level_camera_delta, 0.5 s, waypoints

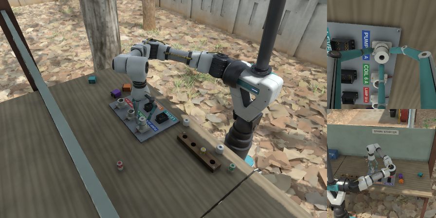R -99 692 721, 0 100 0, -98 0 -20, 45, tips 0 -29 199, 25 15 199, -25 15 199. Base. Camera 775, 0 65 76, 100 -1 0

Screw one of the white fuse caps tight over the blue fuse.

R500500499500483500499t500501500i501501500m500500500 B500499500
